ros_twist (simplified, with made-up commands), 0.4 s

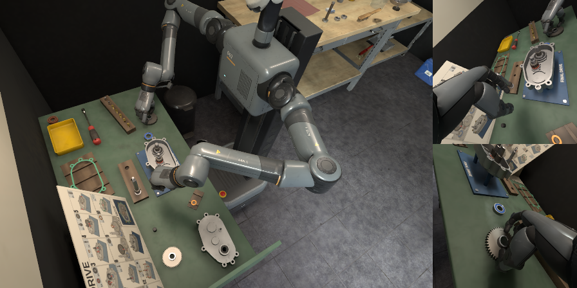R 449 -205 834, 0 0 -100, 79 61 0, 24, tips 17 19 108, 26 74 109, 6 44 75, -13 40 67. L 548 220 979, 0 0 -100, -63 77 0, 12, tips 17 -26 124, 25 -67 125, 6 -43 75, -13 -40 67. Base. Camera 678 600 1807, -37 -44 -82, -85 52 10

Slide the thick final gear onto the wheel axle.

right_twist: {linear: {x: 0.000, y: 0.000, z: -0.012}, angular: {x: 0.00, y: 0.00, z: 0.00}}
right_gripper: {position: 0.018}
right_thumb: {thumb_x: 0.000, thumb_y: 0.013, thumb_z: -0.001}
right_index: {index_x: 0.000, index_y: -0.010, index_z: -0.001}
right_middle: {middle_x: 0.000, middle_y: 0.000, middle_z: 0.000}
right_ring: {ring_x: 0.000, ring_y: 0.000, ring_z: 0.000}
left_twist: {linear: {x: 0.000, y: 0.000, z: 0.000}, angular: {x: 0.00, y: 0.00, z: 0.00}}
left_gripper: {position: 0.012}
left_thumb: {thumb_x: 0.000, thumb_y: 0.000, thumb_z: 0.000}
left_index: {index_x: 0.000, index_y: 0.000, index_z: 0.000}
left_middle: {middle_x: 0.000, middle_y: 0.000, middle_z: 0.000}
left_ring: {ring_x: 0.000, ring_y: 0.000, ring_z: 0.000}
cmd_vel: {linear: {x: 0.000, y: 0.000}, angular: {z: 0.000}}
